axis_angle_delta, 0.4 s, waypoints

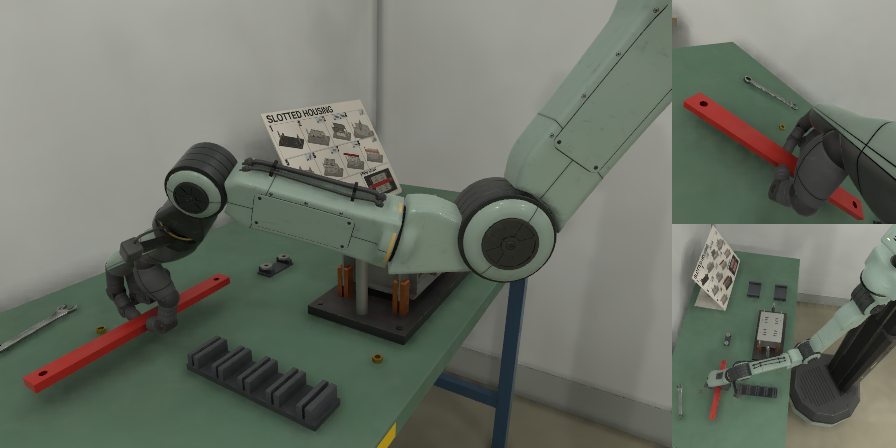R 757 -44 31, 3 -2 -100, 88 -47 4, 9, tips 23 36 128, 24 75 130, 8 52 78, -13 50 70. Base. Camera 427 523 390, 9 -94 -33, -100 -9 -2

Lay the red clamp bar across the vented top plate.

position: -6.8 -4.0 5.1; rotation: -0.03 0.11 -0.99 0.5; gripper: 0.0; thumb: 0.1 1.4 -0.7; index: 0.2 -1.4 -0.7; middle: 0.0 0.1 -0.2; ring: -0.1 0.2 -0.3
base: 0.0 0.0 0.0
